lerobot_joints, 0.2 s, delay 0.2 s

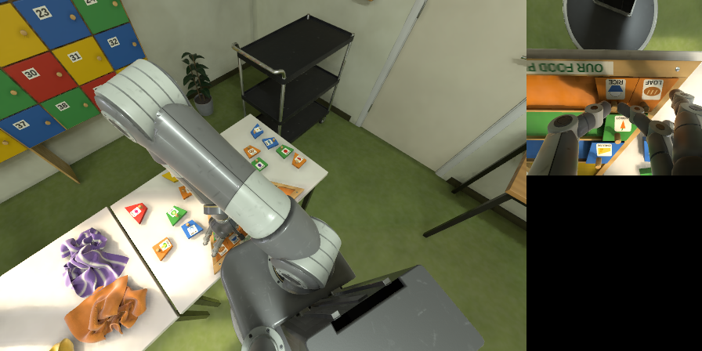R joints -33 46 -8 143 -32 -12 -40, 319 121 45, 0 1 -100, -26 97 1, 8, tips 0 -17 175, 30 99 175, 0 14 178, -30 99 175. Torso joints 840. Base. Camera 1 126 945, 47 -24 -85, -45 -89 0
{"j1.pos": -33.0, "j2.pos": 46.4, "j3.pos": -7.7, "j4.pos": 142.6, "j5.pos": -32.0, "j6.pos": -12.3, "j7.pos": -39.7, "grip.pos": 6, "thumb_x.pos": 0.0, "thumb_y.pos": -17.4, "thumb_z.pos": 174.8, "index_x.pos": 30.3, "index_y.pos": 99.4, "index_z.pos": 174.8, "middle_x.pos": 0.0, "middle_y.pos": 14.4, "middle_z.pos": 177.7, "ring_x.pos": -30.3, "ring_y.pos": 99.4, "ring_z.pos": 174.8, "t1.pos": 840.4, "forward.pos": 0.0, "left.pos": 0.0, "turn_left.pos": 0.0}

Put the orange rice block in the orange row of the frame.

{"j1.pos": -30.8, "j2.pos": 42.8, "j3.pos": -5.9, "j4.pos": 143.6, "j5.pos": -33.9, "j6.pos": -8.9, "j7.pos": -39.8, "grip.pos": 17, "thumb_x.pos": 0.0, "thumb_y.pos": -27.4, "thumb_z.pos": 174.9, "index_x.pos": 30.3, "index_y.pos": 109.4, "index_z.pos": 168.8, "middle_x.pos": 0.0, "middle_y.pos": 24.5, "middle_z.pos": 177.6, "ring_x.pos": -30.3, "ring_y.pos": 109.4, "ring_z.pos": 168.8, "t1.pos": 840.4, "forward.pos": 0.2, "left.pos": 0.0, "turn_left.pos": 0.0}
